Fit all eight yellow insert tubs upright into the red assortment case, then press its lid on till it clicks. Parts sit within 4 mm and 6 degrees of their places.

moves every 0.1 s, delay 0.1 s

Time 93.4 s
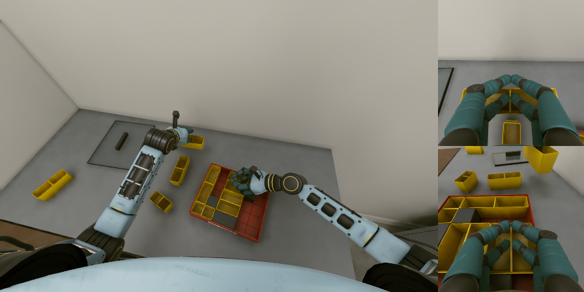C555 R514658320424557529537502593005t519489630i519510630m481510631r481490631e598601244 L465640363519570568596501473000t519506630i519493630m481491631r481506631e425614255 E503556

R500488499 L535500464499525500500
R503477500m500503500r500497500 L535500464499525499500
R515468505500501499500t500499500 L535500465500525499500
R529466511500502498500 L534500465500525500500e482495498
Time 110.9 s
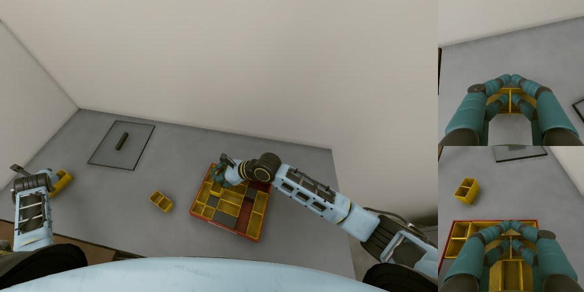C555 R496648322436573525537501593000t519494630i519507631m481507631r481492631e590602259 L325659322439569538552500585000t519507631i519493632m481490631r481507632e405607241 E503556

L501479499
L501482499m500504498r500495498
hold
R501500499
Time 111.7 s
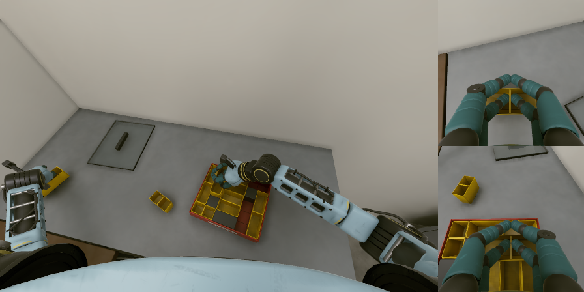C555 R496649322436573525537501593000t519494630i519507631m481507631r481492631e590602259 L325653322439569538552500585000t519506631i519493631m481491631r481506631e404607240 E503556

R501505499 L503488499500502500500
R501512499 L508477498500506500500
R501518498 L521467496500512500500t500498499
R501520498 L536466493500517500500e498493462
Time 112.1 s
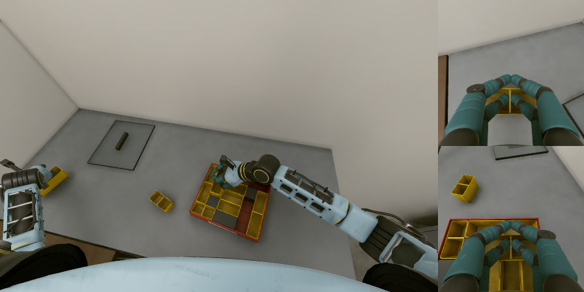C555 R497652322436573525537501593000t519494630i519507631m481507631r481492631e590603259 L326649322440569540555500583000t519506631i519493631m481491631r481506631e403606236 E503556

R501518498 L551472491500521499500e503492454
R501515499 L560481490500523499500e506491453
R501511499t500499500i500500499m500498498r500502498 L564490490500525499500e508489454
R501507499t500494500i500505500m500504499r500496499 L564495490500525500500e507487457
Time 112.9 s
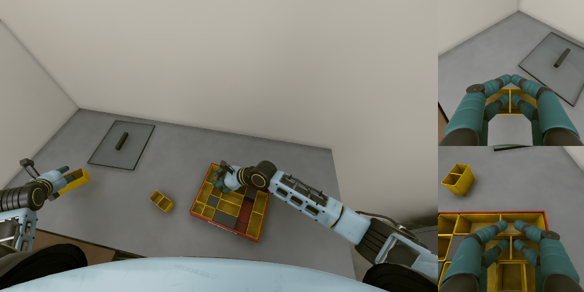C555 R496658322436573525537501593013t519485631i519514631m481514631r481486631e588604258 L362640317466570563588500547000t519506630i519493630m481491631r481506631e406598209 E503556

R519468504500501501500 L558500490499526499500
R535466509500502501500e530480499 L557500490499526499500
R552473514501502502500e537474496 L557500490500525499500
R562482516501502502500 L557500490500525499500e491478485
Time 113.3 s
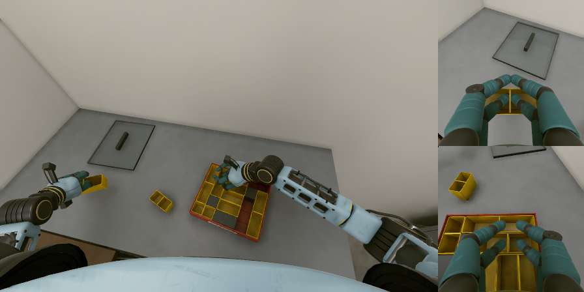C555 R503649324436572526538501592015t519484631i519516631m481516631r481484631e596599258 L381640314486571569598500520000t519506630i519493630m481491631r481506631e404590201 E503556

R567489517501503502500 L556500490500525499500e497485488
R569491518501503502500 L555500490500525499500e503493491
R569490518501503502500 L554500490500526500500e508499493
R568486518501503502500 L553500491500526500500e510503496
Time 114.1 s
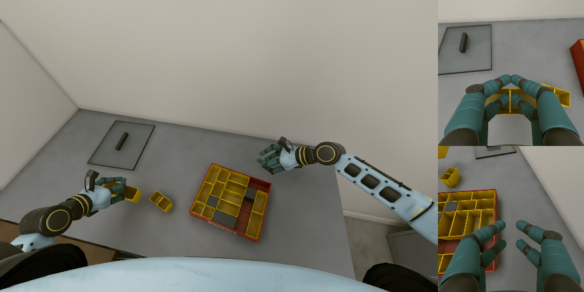C555 R546639335435569532544500590016t519484631i519516631m481516631r481484631e614581250 L417640309524571566594500465000t519506630i519493630m481491631r481506631e405588197 E503556

R557475515501503502500 L552500490500526500500
R550478513 L552501490499526500500
R541483511501502501500 L552501491499526500500
R532488508 L552501490499525500500
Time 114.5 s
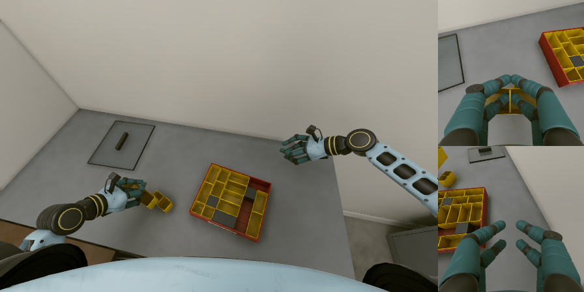C555 R565631341434567534547501588016t519484631i519516631m481516631r481484631e617577249 L434641305541572556580500440000t519506630i519493630m481491631r481506631e399587201 E503556

R519493505 L552500490500525500500
R509496502 L552500490500525500500
L553500490499525499500
L553501490499526500500
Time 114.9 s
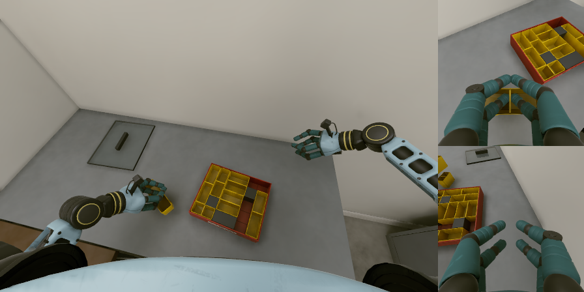C555 R572629342434567535548500588016t519484631i519516631m481516631r481484631e617576249 L451641302555572543561500421000t519506630i519493630m481491631r481506631e395589209 E503556

L553501489499526500500
L554501490500526500500
L555501489500525500500
L556501489500525500500
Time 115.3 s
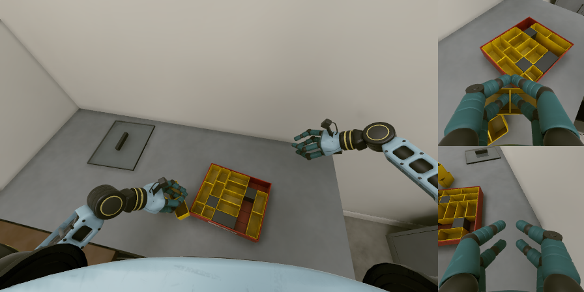C555 R572629342435567535548500588016t519484631i519516631m481516631r481484631e617576249 L469641299564572525536500407000t519506630i519493630m481491631r481506631e394596222 E503556

L556501489500525500500
L557501489499525500500
L559501489499525500500
L561502489500526500500
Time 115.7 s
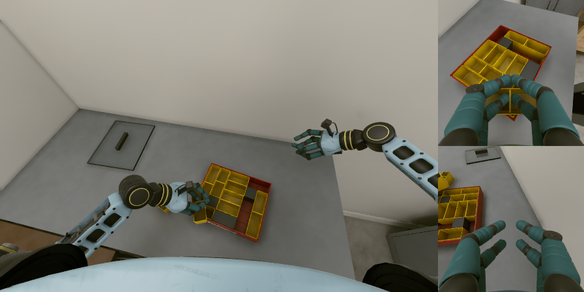C555 R572629342435567535548500588016t519484631i519516631m481516631r481484631e617576249 L488642295569573506510499400000t519506630i519493630m481491631r481506631e402605235 E503556

L562502488500526500500
L563503488500525500500
L559503489500523500500
L554503490500520500500
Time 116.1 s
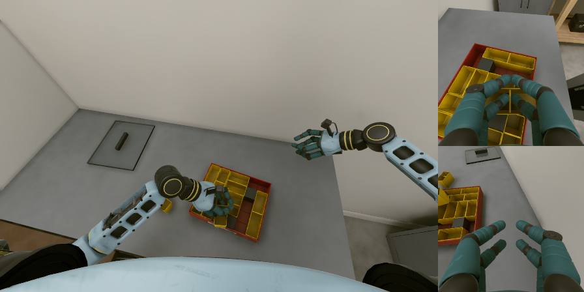C555 R572629342435567535548500588016t519484631i519516631m481516631r481484631e617576248 L508643291567573487482499402000t519506630i519493630m481491631r481506631e416612249 E503556

L544503492501516500500
L533503493501512500500
L520502495
hold
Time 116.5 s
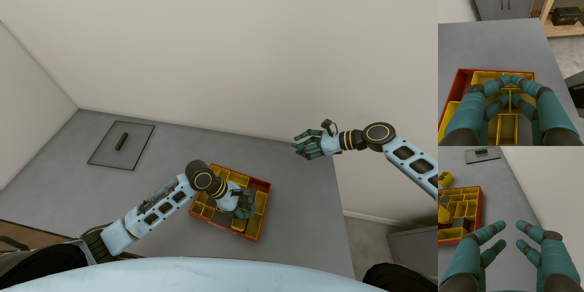C555 R571629342435567535548500588016t519484631i519516631m481516631r481484631e617576248 L522644288564573475465499406000t519506630i519493630m481491631r481506631e426614256 E503556

L502500498500501500500
L500500499
hold
hold
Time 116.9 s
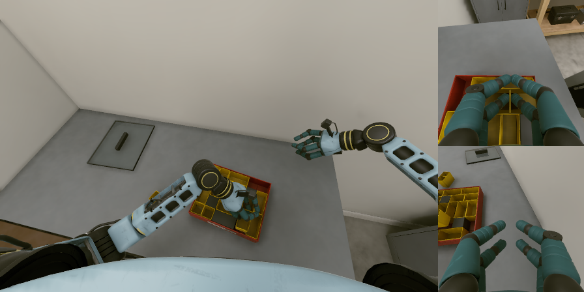C555 R571629342435567535548500588016t519484631i519516631m481516631r481484631e617576248 L524644287563573474463499407000t519506630i519493630m481491631r481506631e427614257 E503556

hold
hold
R498499499 L497500499
hold
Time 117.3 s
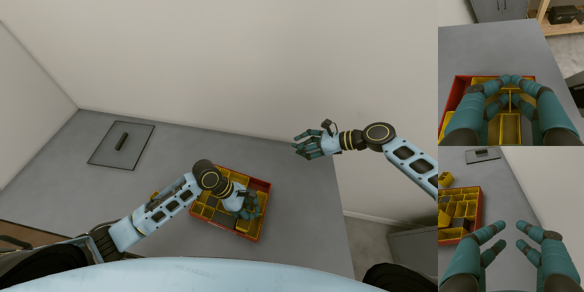C555 R571629342434567535548500588016t519484631i519516631m481516631r481484631e617576248 L524644287563573474463499407000t519506630i519493630m481491631r481506631e427614257 E503556

hold
R498499499
hold
hold
L499501499500501501500
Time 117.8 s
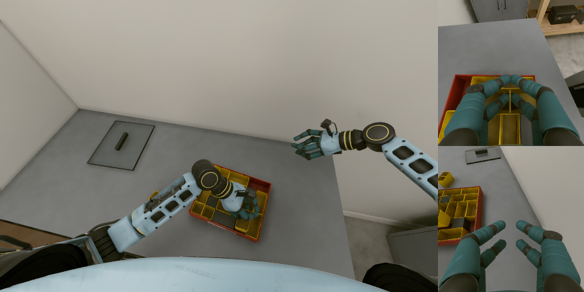C555 R571629342434567535548500588016t519484631i519516631m481516631r481484631e617576248 L523644287563573474463499407000t519506630i519493630m481491631r481506631e427614257 E503556

L499503498499501502500
L499505498
L499506499
L499508499
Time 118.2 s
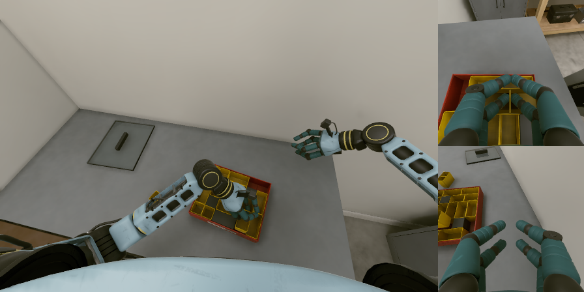C555 R571629342434567535548500588016t519484631i519516631m481516631r481484631e617576248 L523646287562574473462498407000t519506630i519493630m481491631r481506631e428614257 E503556

L499509499
L499510499
L499509499
L499506499
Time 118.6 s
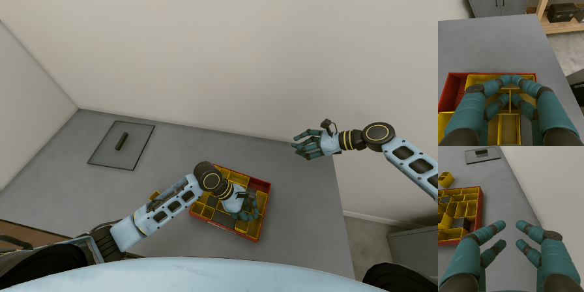C555 R571629342434567535548500588016t519484631i519516631m481516631r481484631e617576248 L523649287562574473462498407000t519506630i519493630m481491631r481506631e428614257 E503556

L499503499
hold
hold
hold
L499505499
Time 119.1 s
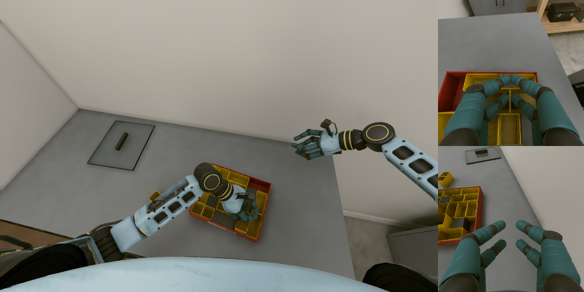C555 R571629342434567535548500588016t519484631i519516631m481516631r481484631e617576248 L523650287562574473462498407000t519506630i519493630m481491631r481506631e428614257 E503556

L499511499
L499517499
L499520499
L498519499
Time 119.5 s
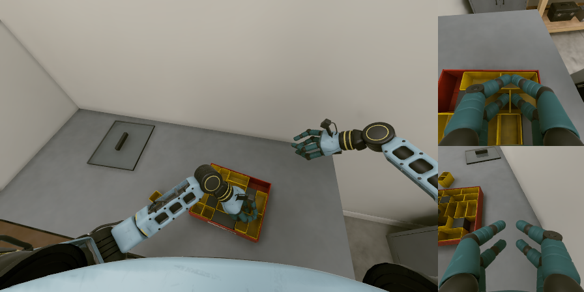C555 R571629342434567535548500588016t519484631i519516631m481516631r481484631e617576248 L524655287562574473462498407000t519506630i519493630m481491631r481506631e428614256 E503556

L499515499t500499499i500503499r500496498
L499511499t500502500i500500499m500502499r500499499
L499507499t500507501i500494501m500497500r500505500
Lt500510501i500490501m500494500r500509500
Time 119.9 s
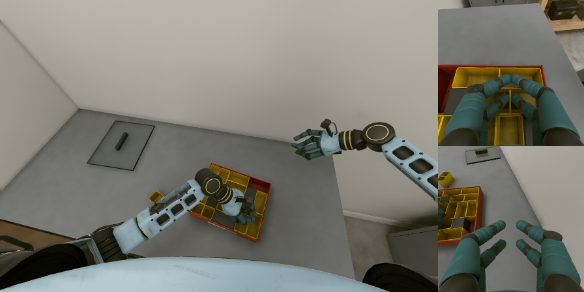C555 R571629342434567535548500588016t519484631i519516631m481516631r481484631e617576248 L523659287562574473462498407000t519508630i519492630m481490631r481508631e429614256 E503556

L499498499m500493500r500509500
L498488499
L496477500500499500500m500498500r500503500
L486469502500493499500
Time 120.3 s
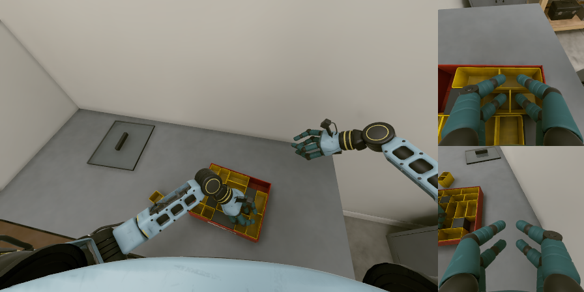C555 R571629342434567535548500588016t519484631i519516631m481516631r481484631e617576248 L523656287562574473463498407017t519517631i519483631m481484631r481516631e428614256 E503556

L473467504500487499500t500499500i500501500e476499482
L460472506500481499500i500501500
L452480508500478499500
L449488508500477499500
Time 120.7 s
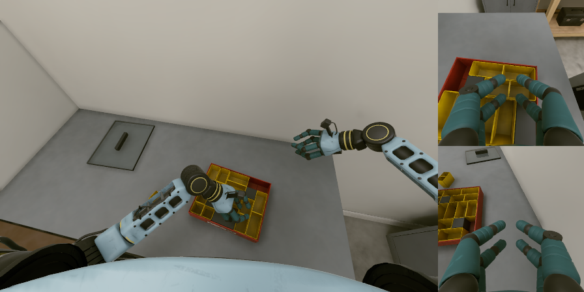C555 R571629342434567535548500588016t519484631i519516631m481516631r481484631e617576248 L513647290566573485480498402016t519516631i519484631m481484631r481516631e418613248 E503556

L449494509501476499500
L451498509501476499500
L452499508501476499500
L452500508500476499500
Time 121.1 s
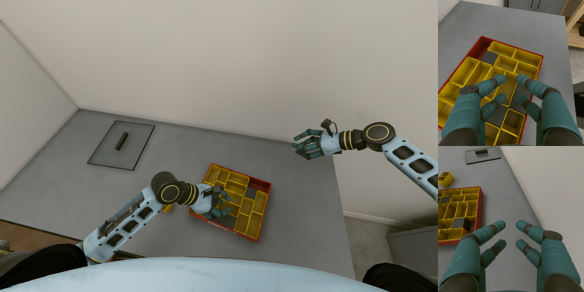C555 R571629342434567535548500588016t519484631i519516631m481516631r481484631e617576248 L495645294569572506510499400015t519516631i519484631m481484631r481516631e406608236 E503556

L453500507501476499500
L453500508501476499500
L453500508501476499500
L453501508501476499500
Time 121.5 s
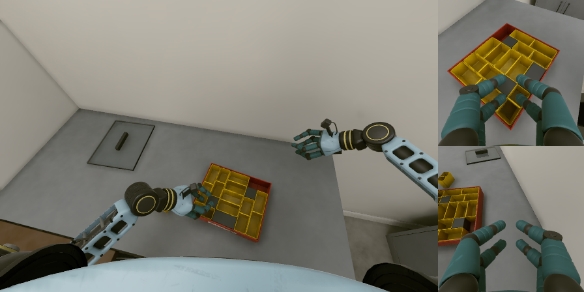C555 R571629342434567535548500588016t519484631i519516631m481516631r481484631e617576249 L482645297566571522533499406015t519516631i519484631m481484631r481516631e398601225 E503556

L453501508501476499500
L452501508501476500500e499480463
L451502508501476500500
L450502508501476500500
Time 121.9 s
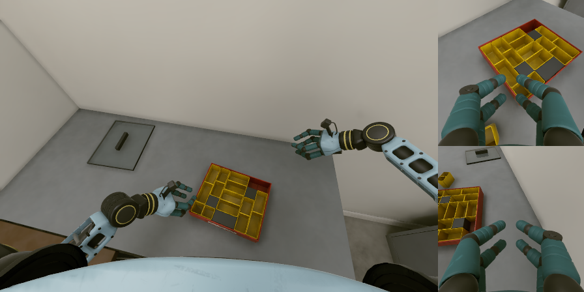C555 R571629342434567535548500588016t519484631i519516631m481516631r481484631e617576249 L467646300559570539556499417015t519516631i519484631m481484631r481516631e396594214 E503556

L449503508502476500500
L451504507501478500500
L455505507501480500500
L462506505501484500500
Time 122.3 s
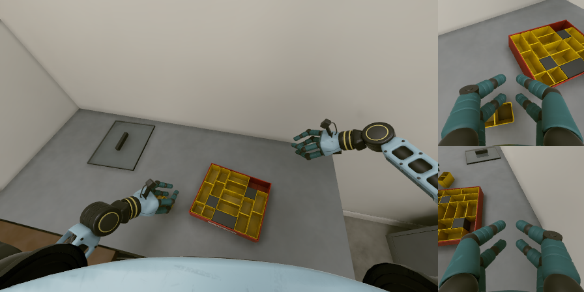C555 R571629342434567535548500588016t519484631i519516631m481516631r481484631e617576249 L449647304547570554576499436015t519516631i519484631m481484631r481516631e398589205 E503556

L470506504501488501500
L481505502501492501500
hold
L496501500
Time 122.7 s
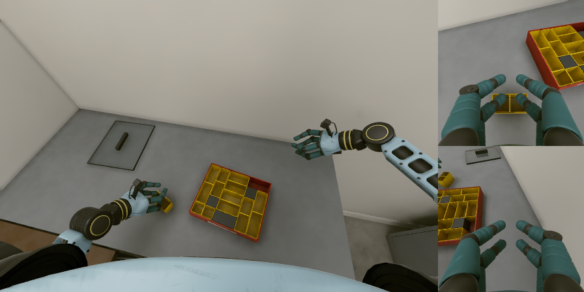C555 R571629342435567535548500588016t519484631i519516631m481516631r481484631e617576249 L443648305542569559582500442015t519516631i519484631m481484631r481516631e400589202 E503556

hold
hold
hold
L499507499
L500515499
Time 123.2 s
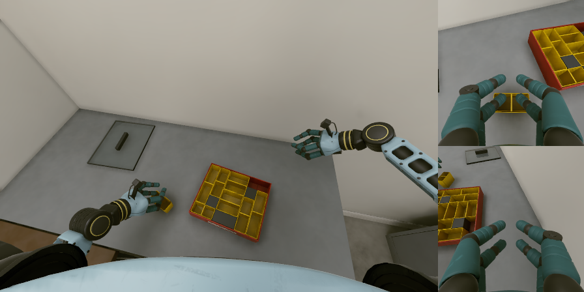C555 R571629342435567535548500588016t519484631i519516631m481516631r481484631e617576249 L443649305541569559582500443015t519516631i519484631m481484631r481516631e400589202 E503556

L500522498
L500524498t500495500i500505500m500504500r500495500
L499522498
L499518499t500495500i500505500m500504500r500495500
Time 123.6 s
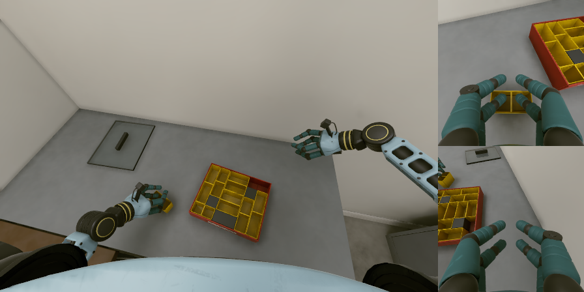C555 R571629342435567535548500588016t519484631i519516631m481516631r481484631e617576249 L443656305541569559582500443009t519512631i519487631m481486631r481513631e401591204 E503556

L499513499t500495500i500505500m500504500r500495500
L500508499t500495500i500505500m500504500r500495500
Lt500495500i500505500m500504500r500495500
Lt500496500i500505500m500504500r500495500
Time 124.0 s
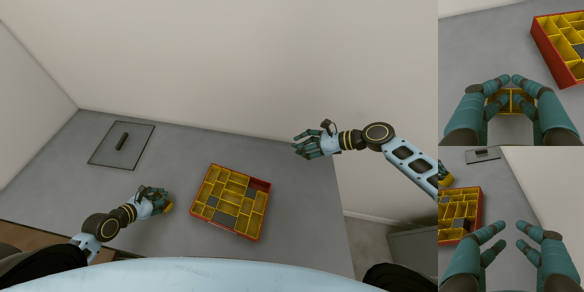C555 R571629342435567535548500588016t519484631i519516631m481516631r481484631e617576249 L443660305541569559582500443000t519507631i519492631m481490631r481508631e401592205 E503556

L499496499t500499500i500502500m500500501r500499500
L499491499t500495497i500508496m500507497r500492496
L499484499t500497498i500505497m500505498r500495497
L500481499t500495498i500506497m500506497r500494497
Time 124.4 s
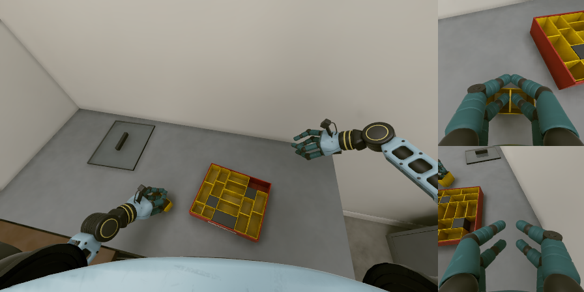C555 R571629342435567535548500588016t519484631i519516631m481516631r481484631e617576249 L443657305541570559582500443000t519506631i519493631m481491631r481507631e401591204 E503556

L500484499r500494498
hold
hold
hold
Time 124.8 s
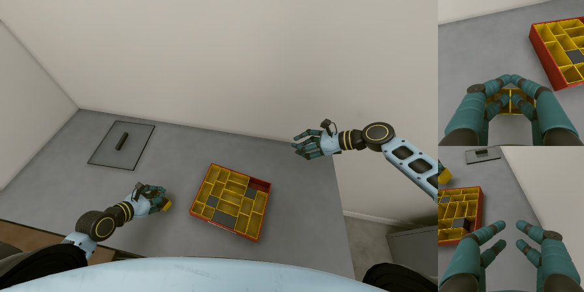C555 R571629342435567535548500588016t519484631i519516631m481516631r481484631e617576249 L443654305541570559582500443000t519505631i519493631m481491631r481506631e401590203 E503556

Lt500497499
L500499499i500505498
Le488495506
Lt500497498e471486516
Le458478525
Le456474531
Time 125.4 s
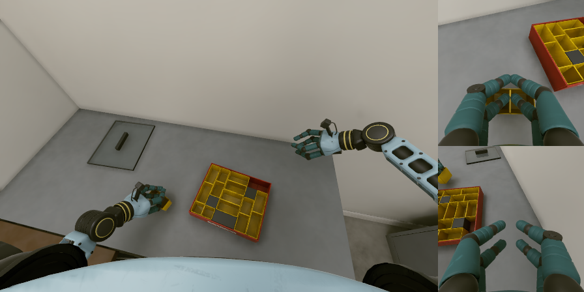C555 R571629342434567535548500588016t519484631i519516631m481516631r481484631e617576249 L443653305541570559582501443000t519506631i519493631m481491631r481506631e394587207 E503556

Le460474533
Li500504498e466476533
Lt500498499e472478532
Le476480530
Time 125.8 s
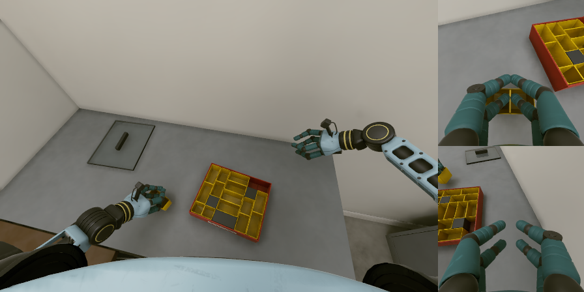C555 R571629342435567535548500588016t519484631i519516631m481516631r481484631e617576249 L443653305541570559582501443000t519506631i519493631m481491631r481506631e382579217 E503556

Le480481529
Le483482529
Le485483529
Le487484529
